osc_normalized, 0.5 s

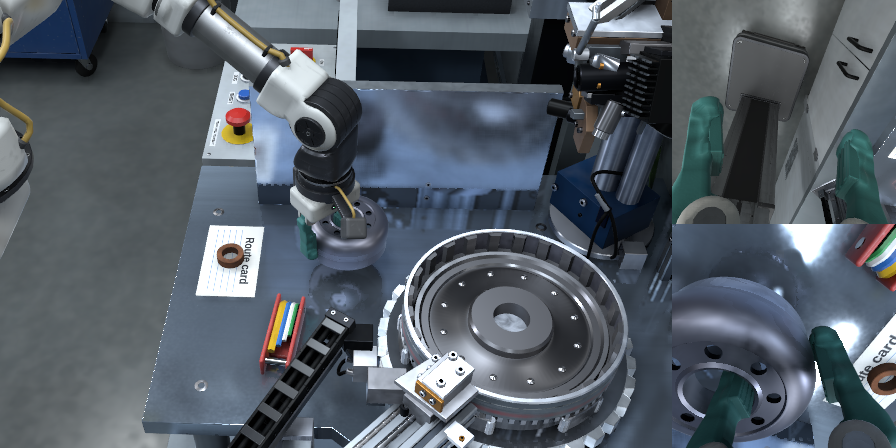R 236 -497 70, 0 0 -100, -64 77 0, 33. L 403 -7 274, 0 0 -100, 0 -100 0, 72. Camera -452 -528 785, 71 2 -71, 3 -100 1

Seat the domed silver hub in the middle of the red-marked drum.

[-0.184, -0.256, 0.396, -0.008, 0.004, 0.003, 0.43, 0.000, 0.000, 0.000, 0.000, 0.000, 0.000, -1.00]
